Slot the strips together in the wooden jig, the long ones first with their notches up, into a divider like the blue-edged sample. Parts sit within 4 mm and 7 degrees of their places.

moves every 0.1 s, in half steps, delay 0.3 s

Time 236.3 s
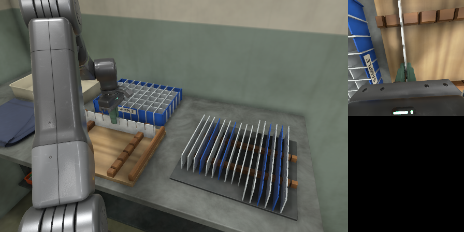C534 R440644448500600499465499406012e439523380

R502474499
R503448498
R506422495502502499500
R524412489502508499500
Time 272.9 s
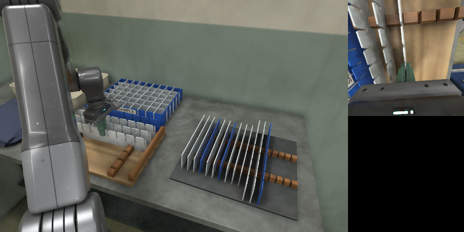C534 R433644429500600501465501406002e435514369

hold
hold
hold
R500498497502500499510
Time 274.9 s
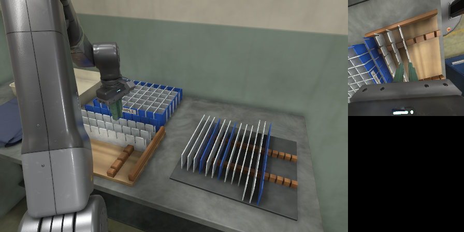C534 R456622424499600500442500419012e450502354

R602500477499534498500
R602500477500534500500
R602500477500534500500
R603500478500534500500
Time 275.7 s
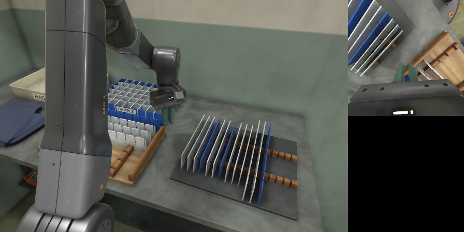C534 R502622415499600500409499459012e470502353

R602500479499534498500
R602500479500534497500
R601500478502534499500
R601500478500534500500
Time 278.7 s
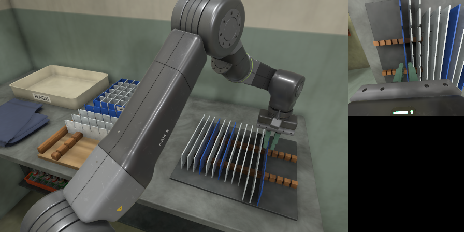C534 R582639399500600500408500540012e516527359

R497514500
hold
R499498498
R499498498499500498488
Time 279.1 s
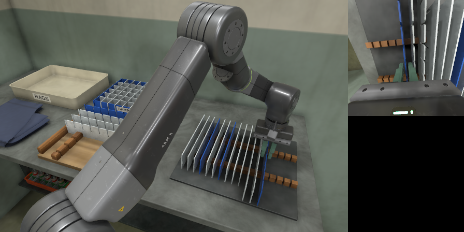C534 R581646399500600500408500540012e518530361

hold
hold
hold
hold
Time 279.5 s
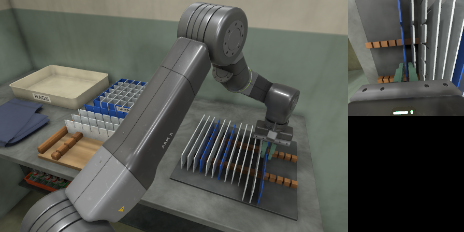C534 R581646399500600500408500540012e518530361

hold
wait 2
R497480500
R497460500
R497434500
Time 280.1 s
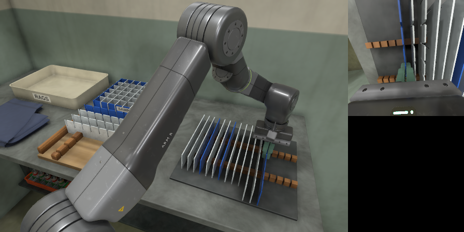C534 R581646399500600500408500540002e518530361

R494416499
R479410498
R457418499500498500500
R426448500500492500500
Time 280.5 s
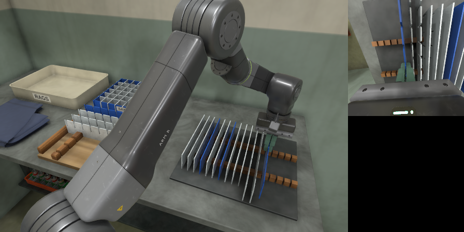C534 R581633399501600500408500540002e514524358

R400478499500484500500
R389494498500474500500
R389498498500466503500
R389500498500462503500
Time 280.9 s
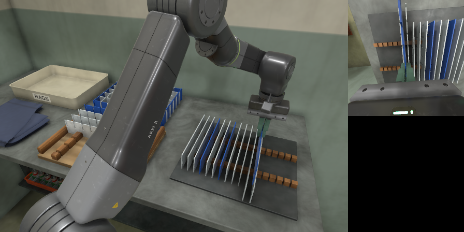C534 R566621399501600500406501534002e502513353

R387498499500462500500
R387498499500464500500
R389498498500464500500
R390498499501462502500
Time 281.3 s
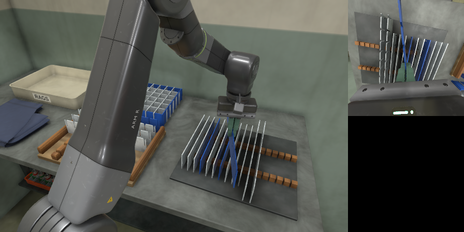C534 R542621399501600500400501507002e488505350

R390498499501462502500
R390500499500464500500
R389498498498464501500
R389498498500462503500
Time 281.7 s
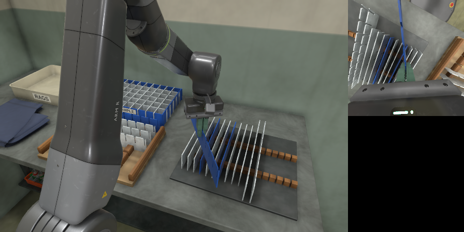C534 R517621399501600501402501478002e476499345

R389498498501462502500
R390500499500464500500
R390498499500464500500
R390498499501462502500
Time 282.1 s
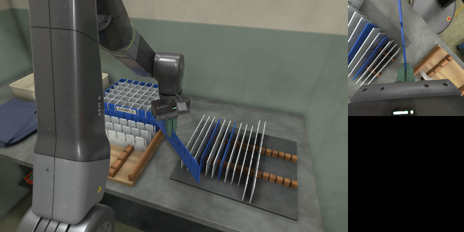C534 R493621399500600500413501451002e464496341

R392498498500462503500
R390500499500464503500
R390500499501464502500
R390498499501462502500
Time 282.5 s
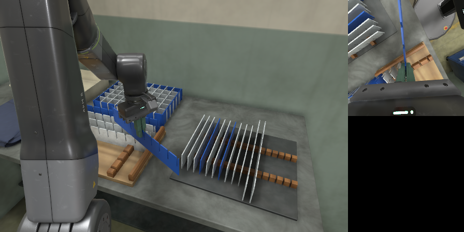C534 R468621399501600500430501429002e455495338

R391498501498464501500
R390498502498468501500
R392504503501474502500
R407522499501484502500
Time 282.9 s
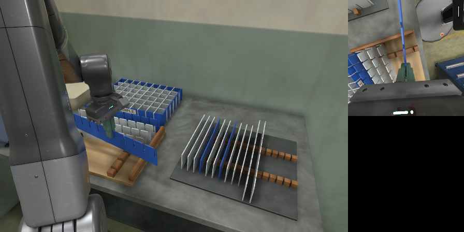C534 R444621399501600500453500412002e446495336

R427542499
R460548503
R487540502
R500522500
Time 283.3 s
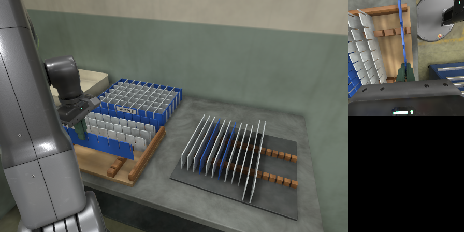C534 R423626399501600500465501406002e437497340

hold
hold
hold
hold
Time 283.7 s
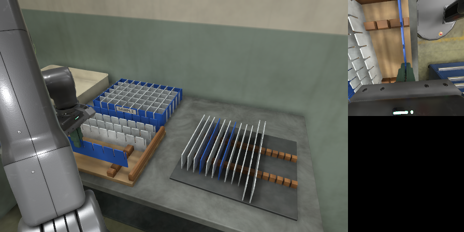C534 R421632399500600500465500407002e434500344

hold
R506500498
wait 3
R502510499500498500500
R503524498
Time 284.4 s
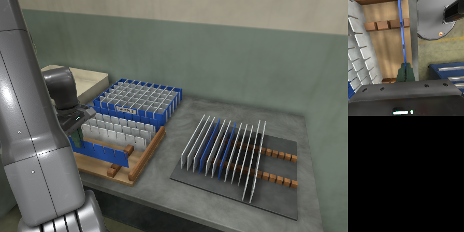C534 R422632399500600500464500407002e434500344

R503534498
R502534499
R500530497
R500526497
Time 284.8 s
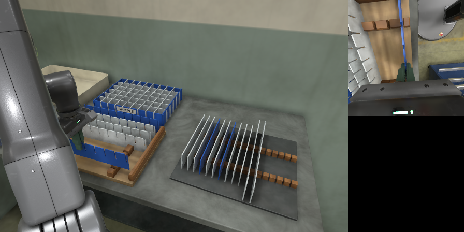C534 R422637399500600500465500406002e432502347

R502522499
R502516499
hold
hold
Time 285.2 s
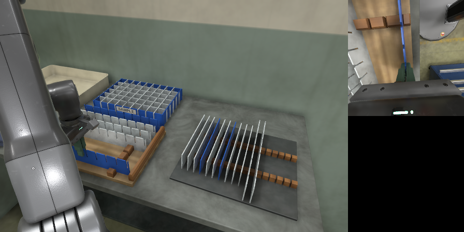C534 R422643399500600500465500406002e429505352

hold
R503500498500500503510
hold
R502500499500500500500
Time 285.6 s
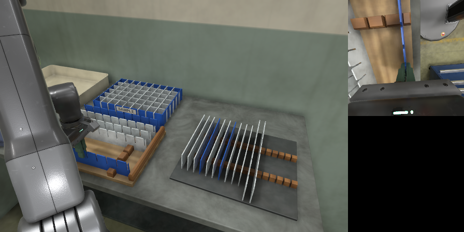C534 R422644399500600500465500406002e429505353

hold
hold
hold
R502490499
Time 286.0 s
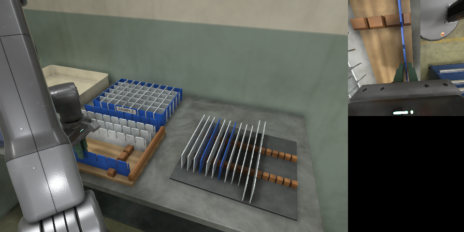C534 R422644399500600500465500406012e429505353

R502476499
R503450498
R506422498500502500500
R526414498500508500500
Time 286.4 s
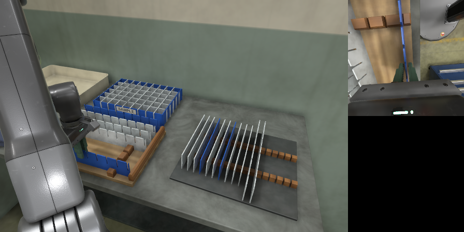C534 R422642399500600500465500406012e430504351

R554424500500516500500
R580446500500524500500
R597474500500530500500
R606494501500534500500
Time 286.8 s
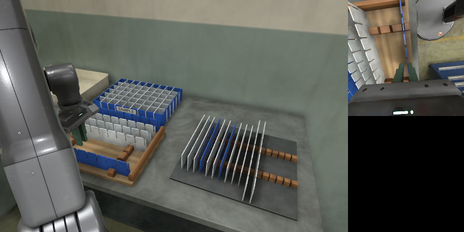C534 R428625399500600500459500409012e439497339

R607502500500534500500
R607502500499534498500
R607502500500534497500
R607502500502534499500
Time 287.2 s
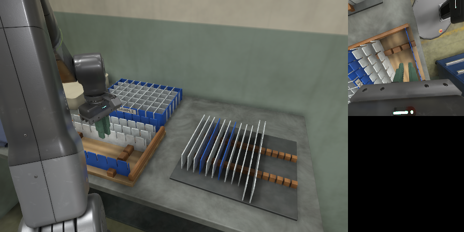C534 R450622400499600500438499421012e449495337

R607502500500534500500
R608502502499534498500
R608502502500536497500
R607500500500536497500
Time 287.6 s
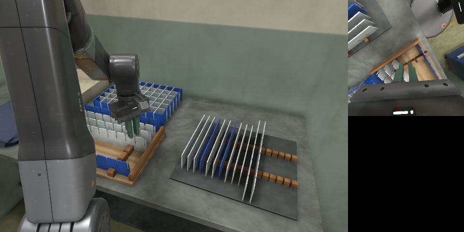C534 R474622400499600500420499440012e457495339

R607500500499534498500
R607502500499534498500
R606502501500534497500
R606502501502534499500
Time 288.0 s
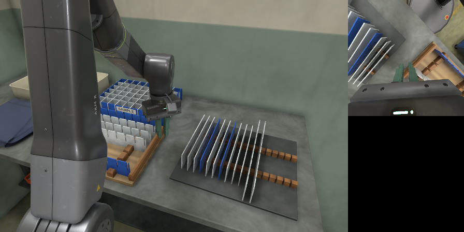C534 R498622400499600500407499463012e467497343

R606500501500534500500
R607500500499534498500
R606500499499534498500
R604500500499534498500
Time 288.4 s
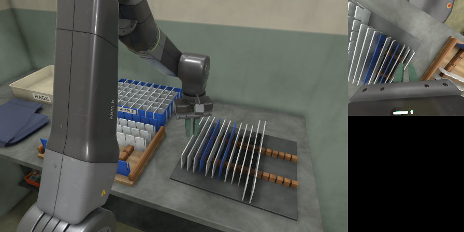C534 R521622401499600500401499489012e478501348

R604500500502534499500
R604500500502534499500
R604500500499534498500
R603500501499530498500
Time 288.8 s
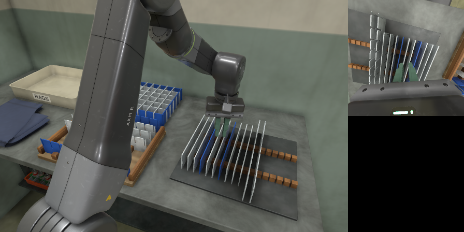C534 R545623401499600500401499515012e491507352

R598500502502522499500
R582498499502512499500
R556498498500506497500
R530498500
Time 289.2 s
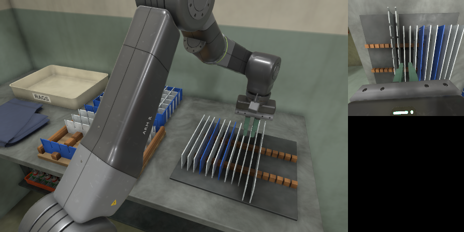C534 R568623401499600500407499537012e505515355

R510498500
R500498500500500500500
hold
hold
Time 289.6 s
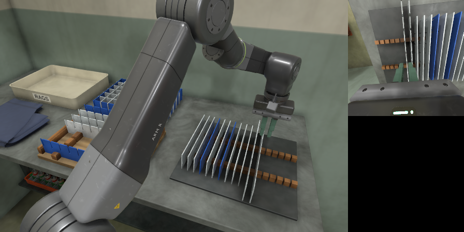C534 R577623401500600500408500539012e509519356

hold
R496498498
R493496498
hold
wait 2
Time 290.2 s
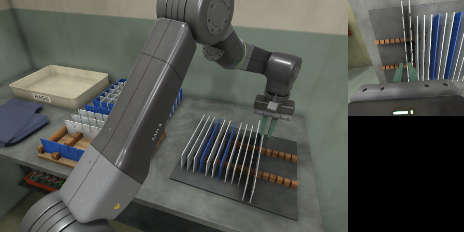C534 R577623401500600500408500539012e509519356

R497514500
R496534501
R496558501
R497574500
R497570500
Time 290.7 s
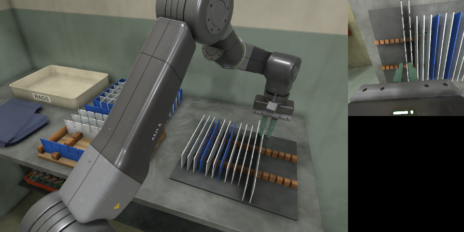C534 R576625401500600500408500539012e510520357

R497556500
R499540498
R499528498
R497516500
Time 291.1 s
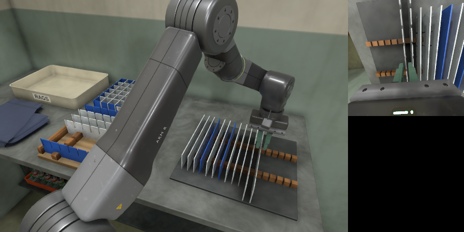C534 R576640402500600500408500539012e514527361

R497504500
hold
R499496498500500500488
hold
